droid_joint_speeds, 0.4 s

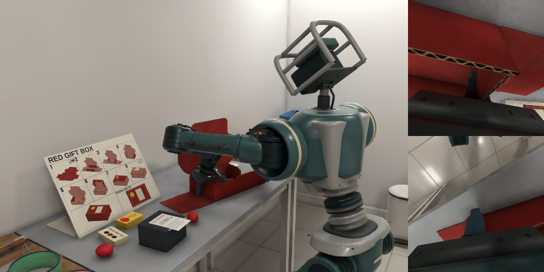R joints 75 56 -88 121 73 -73 66, 402 -178 819, 15 17 -97, -1 99 17, 0. L joints 93 28 -115 98 63 -61 82, 530 110 798, 41 1 -91, -2 100 0, 3. Torso joints 326. Base. Camera -602 1022 1390, 75 -62 -23, -64 -76 -2

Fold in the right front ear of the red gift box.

[0.00, 0.00, 0.00, 0.00, 0.01, 0.00, 0.00, 1.00, 0.00, 0.00, 0.00, 0.00, 0.00, 0.00, 0.00, 1.00, 0.000, 0.000, 0.000, 0.000]
